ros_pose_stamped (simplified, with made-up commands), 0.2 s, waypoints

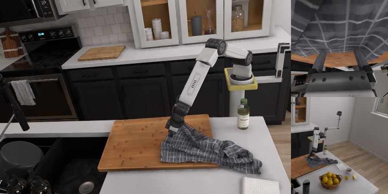R 551 -401 36, -6 -40 -91, 99 -15 0, 68. Camera 1486 -233 819, -84 -23 -49, -17 97 -16
pose: {position: {x: 0.5508, y: -0.4009, z: 0.0355}, orientation: {x: 0.743, y: 0.636, z: -0.159, w: 0.136}}
gripper: {position: 0.0678}

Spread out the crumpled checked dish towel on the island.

pose: {position: {x: 0.5489, y: -0.4253, z: 0.0335}, orientation: {x: 0.737, y: 0.642, z: -0.158, w: 0.138}}
